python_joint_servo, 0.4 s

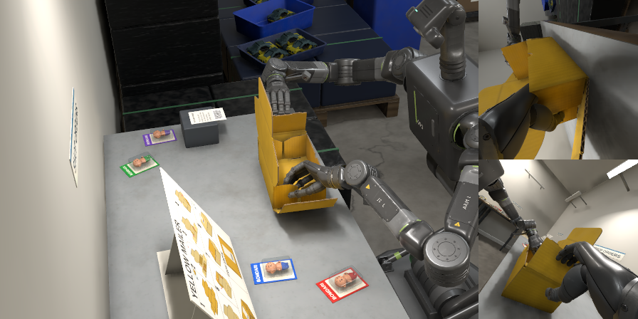R joints 40 59 -19 100 140 -65 -68, 465 -209 121, 12 73 -67, 11 66 74, 63, tips 15 8 125, 21 86 126, 4 86 126, -13 87 122, -26 86 110. L joints 70 48 -71 129 31 -45 -23, 510 54 49, 85 -5 -53, 5 100 -1, 0, tips 16 -43 123, 21 -55 125, 4 -55 125, -13 -55 122, -27 -53 109. Torso joints 169. Base. Camera 842 1309 1085, -12 -81 -58, -98 18 -5
right.servo_j([0.695, 1.032, -0.334, 1.746, 2.451, -1.128, -1.194])
right.gripper.move(0.063)
right.move_thumb(0.015, 0.008, 0.125)
right.move_index(0.021, 0.086, 0.126)
right.move_middle(0.004, 0.086, 0.126)
right.move_ring(-0.013, 0.087, 0.122)
right.move_little(-0.026, 0.086, 0.110)
left.servo_j([1.230, 0.841, -1.246, 2.243, 0.533, -0.782, -0.402])
left.gripper.move(0.000)
left.move_thumb(0.016, -0.043, 0.123)
left.move_index(0.021, -0.055, 0.125)
left.move_middle(0.004, -0.055, 0.125)
left.move_ring(-0.013, -0.055, 0.122)
left.move_little(-0.027, -0.053, 0.109)
torso.move(0.169)
base.move(0.000, 0.000, 0.000)

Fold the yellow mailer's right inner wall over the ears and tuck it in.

right.servo_j([0.741, 0.926, -0.419, 1.760, 2.358, -1.087, -1.172])
right.gripper.move(0.064)
right.move_thumb(0.015, 0.008, 0.124)
right.move_index(0.020, 0.086, 0.126)
right.move_little(-0.027, 0.088, 0.109)
left.servo_j([1.211, 0.841, -1.249, 2.230, 0.500, -0.770, -0.403])
left.move_thumb(0.020, -0.057, 0.118)
left.move_index(0.020, -0.045, 0.121)
left.move_middle(0.005, -0.052, 0.123)
left.move_ring(-0.012, -0.053, 0.121)
